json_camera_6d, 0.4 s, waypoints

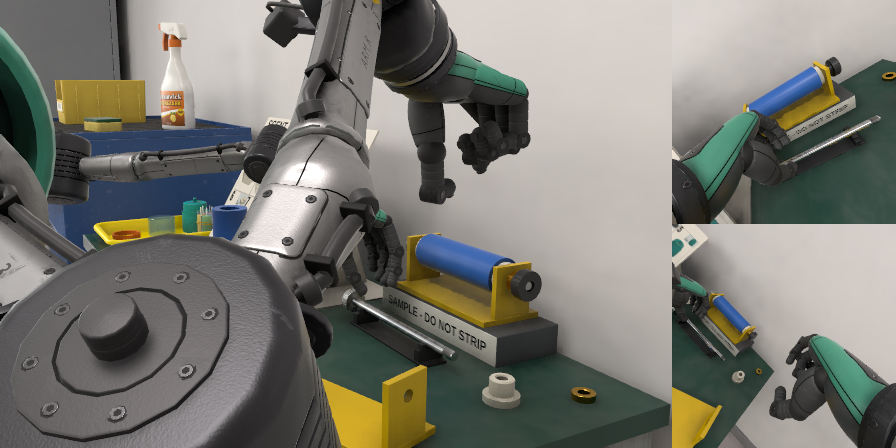R 113 -31 603, 21 89 41, 66 -44 62, 23, tips 16 21 107, 16 73 108, 6 43 74, -10 40 66, -22 39 59. L 53 77 940, 20 97 12, -87 23 -43, 29, tips 15 -25 125, 21 -69 125, 4 -69 125, -12 -69 122, -28 -71 109. Base. Camera 342, 0 -98 -20
{"right": {"position": [0.113, -0.031, 0.603], "rotation": [-0.725, -0.138, 0.675, 0.656, -0.438, 0.615], "gripper": 0.023, "thumb": [0.016, 0.021, 0.107], "index": [0.016, 0.073, 0.108], "middle": [0.006, 0.043, 0.074], "ring": [-0.010, 0.040, 0.066], "little": [-0.022, 0.039, 0.059]}, "left": {"position": [0.053, 0.077, 0.940], "rotation": [0.450, 0.014, -0.893, -0.870, 0.233, -0.435], "gripper": 0.029, "thumb": [0.015, -0.025, 0.125], "index": [0.021, -0.069, 0.125], "middle": [0.004, -0.069, 0.125], "ring": [-0.012, -0.069, 0.122], "little": [-0.028, -0.071, 0.109]}, "base": [0.000, 0.000, 0.000]}

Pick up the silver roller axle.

{"right": {"position": [0.113, -0.031, 0.603], "rotation": [-0.725, -0.138, 0.675, 0.656, -0.438, 0.615], "gripper": 0.023, "thumb": [0.016, 0.020, 0.107], "index": [0.017, 0.073, 0.108], "middle": [0.006, 0.044, 0.074], "ring": [-0.010, 0.040, 0.066], "little": [-0.021, 0.039, 0.059]}, "left": {"position": [0.066, 0.127, 0.944], "rotation": [0.443, 0.022, -0.896, -0.874, 0.233, -0.426], "gripper": 0.027, "thumb": [0.015, -0.026, 0.125], "index": [0.021, -0.067, 0.125], "middle": [0.004, -0.068, 0.125], "ring": [-0.012, -0.069, 0.122], "little": [-0.028, -0.070, 0.109]}, "base": [0.000, 0.000, 0.000]}
